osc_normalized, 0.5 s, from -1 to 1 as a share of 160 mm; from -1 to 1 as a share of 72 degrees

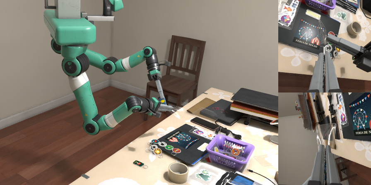R 449 -310 190, 92 25 -30, -34 14 -93, 2. L 435 -243 229, 11 -58 -81, -62 -67 40, 2. Base. Camera -249 -1538 831, 36 85 -37, 93 -37 6

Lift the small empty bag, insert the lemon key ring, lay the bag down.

[-0.002, -0.003, 0.001, 0.003, 0.000, 0.005, 0.88, -0.001, 0.000, 0.003, 0.000, 0.000, 0.000, 0.99, 0.000, 0.000, 0.000]
